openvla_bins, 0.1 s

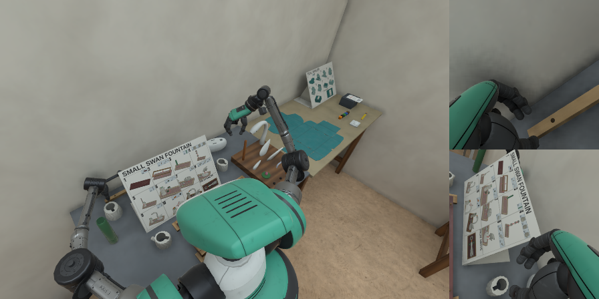R 52 -80 1005, -3 74 67, -100 1 -6, 31, tips 15 23 125, 23 69 125, 6 70 125, -10 40 66, -21 39 60. L -569 218 1037, -4 74 67, 66 52 -54, 31, tips 15 -23 125, 24 -70 125, 6 -69 125, -10 -40 66, -22 -39 60. Base. Camera 889, 4 -74 -67

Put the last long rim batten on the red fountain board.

128 128 128 128 128 128 83 128 128 128 128 128 128 128 128 128 128 128 128 128 128 128 128 134 132 128 128 128 83 128 128 128 128 128 128 128 128 128 128 128 128 128 128 128 128 128 128
